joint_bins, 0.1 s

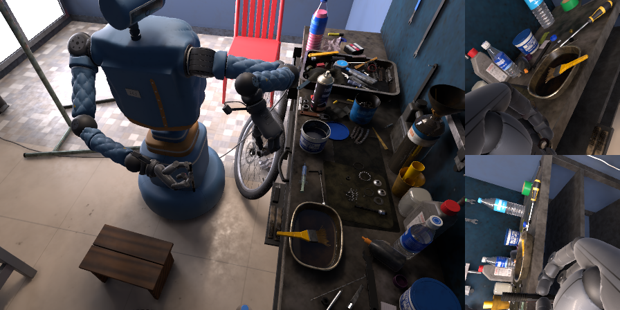R joints 67 -7 -74 68 -70 15 -122, 502 311 85, -42 88 22, 77 47 -43, 0, tips 17 36 108, 24 52 109, 6 45 63, -14 43 56. L joints 146 99 -109 127 61 -107 75, 414 537 158, 0 0 -100, -54 -84 0, 8, tips 17 -34 123, 25 -59 124, 6 -59 123, -14 -42 56. Torso joints 213. Camera 1057 563 876, -63 -13 -76, -20 98 0

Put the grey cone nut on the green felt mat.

128 128 128 128 128 128 128 0 128 128 128 128 128 128 128 128 128 128 128 128 125 136 133 121 122 130 118 0 128 129 128 128 128 128 128 128 128 128 128 128 128
